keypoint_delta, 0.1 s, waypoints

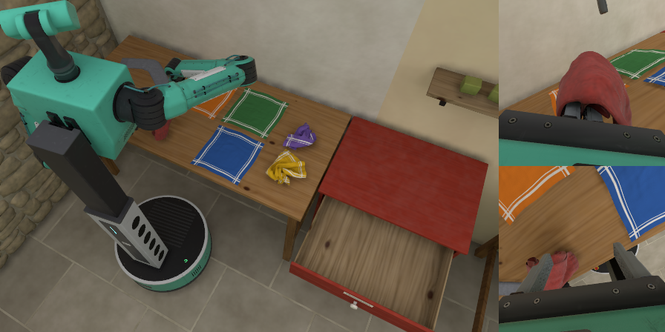R -368 1332 1189, -1 100 -1, 61 0 -79, 90. L -506 1427 1232, 79 -1 61, 54 49 -69, 5. Base. Camera 2385, -3 85 52, 100 4 0

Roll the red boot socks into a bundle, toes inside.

R499498501502502500501500500 L500500500497498503503503497 B500500500
